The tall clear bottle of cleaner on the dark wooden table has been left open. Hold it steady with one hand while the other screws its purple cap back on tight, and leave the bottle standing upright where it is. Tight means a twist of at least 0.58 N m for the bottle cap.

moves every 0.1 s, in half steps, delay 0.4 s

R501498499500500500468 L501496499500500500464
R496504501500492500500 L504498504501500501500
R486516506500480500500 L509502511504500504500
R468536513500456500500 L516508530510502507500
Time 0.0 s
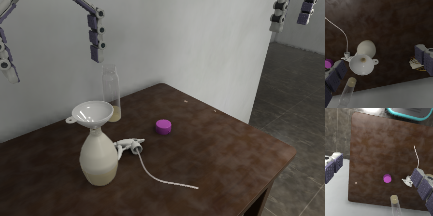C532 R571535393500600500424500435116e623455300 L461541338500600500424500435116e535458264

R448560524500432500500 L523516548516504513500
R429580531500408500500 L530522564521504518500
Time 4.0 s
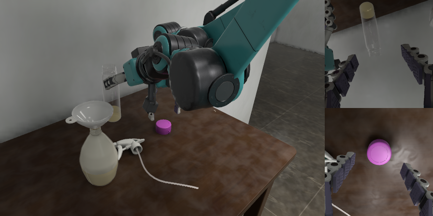C532 R504616425500600500589500545084e566501361 L476574399455554571416500446080e533469291

R500508497500500500460
R501502499500500500460
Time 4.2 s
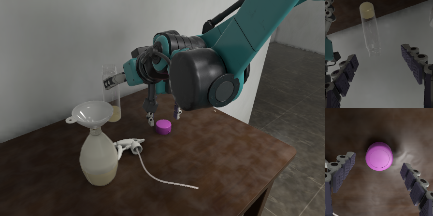C532 R504622425500600500589500545084e565505362 L476574399455554571416500446080e533469291

R501498499500500500460
R501496499500500500490
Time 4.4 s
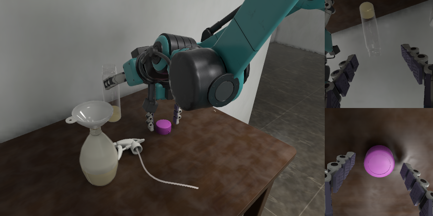C532 R504626425500600499589501545084e564507363 L476574399455554571416500446080e533469291

R501496499500500500490
R501494499500500500490
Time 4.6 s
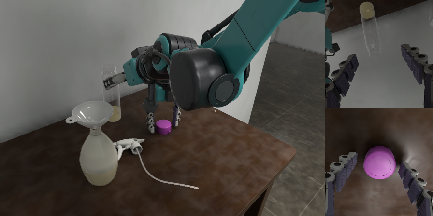C532 R504627425500600499589501545057e564507363 L476573399455554571416500446080e533469291

R501482499
R503466500 L501496499503500500500
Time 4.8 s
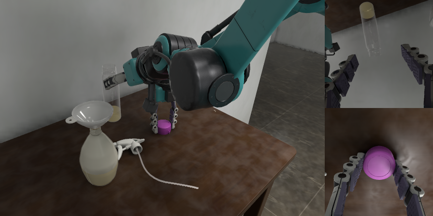C532 R504627425500600499589501545051e564507363 L476574399455554571416500446080e533469291

R506438500 L500498500
R507412501 L499502504504500501500
R511384503 L494510517506500503500
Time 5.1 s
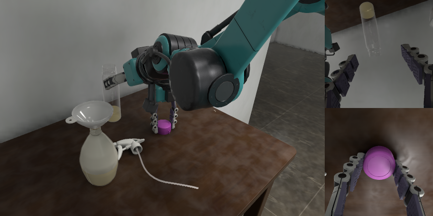C532 R504627425500600499589501545051e564507363 L476574399455554571416500446080e533469291

R517368503500502500500 L490520530509502506500
R521356504500504500500 L486534545513502507500
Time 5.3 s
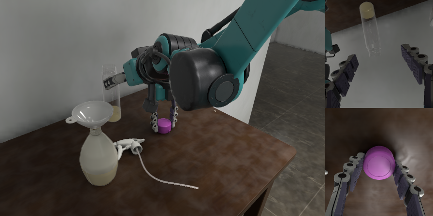C532 R504624425500600499589501545051e565504362 L476574399455554571416500446080e533469291

R524350504 L483544554516504510500
R525344506500506500500 L483552559520504511500
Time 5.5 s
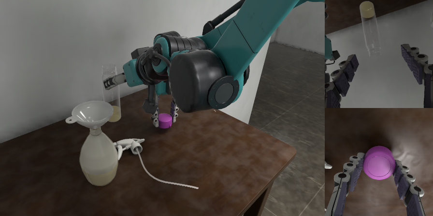C532 R505616425500600499589501545051e568499360 L476574399454553572416500446080e533470293

R525342506 L483556557521504513500
R525342506500506500500 L485560552521504513500
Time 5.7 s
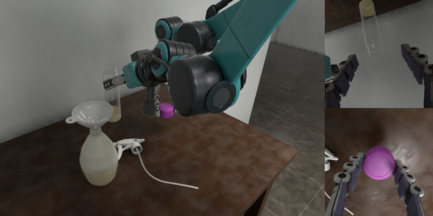C532 R506604426500600499589501545051e571492357 L475576402454550573415500447080e531474297

R524348504 L486560548520504511500
R521366504 L487556541517502511500
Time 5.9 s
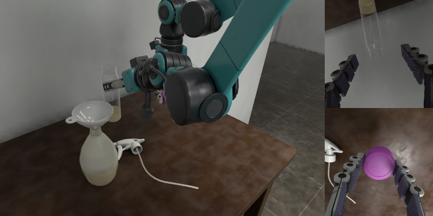C532 R508592426500600499590501544051e575486354 L473581408453545576415500447080e528480304

R520390503503502500500 L490548533514502508500
R513426501 L494534520
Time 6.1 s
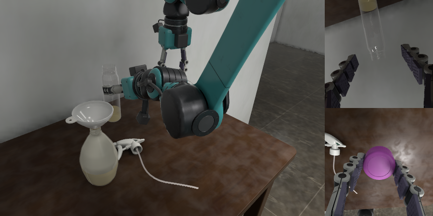C532 R510578427500600499591501542051e579480351 L472586413452538579414501448080e525488310

R508456500 L499520510
L500508503501500501500
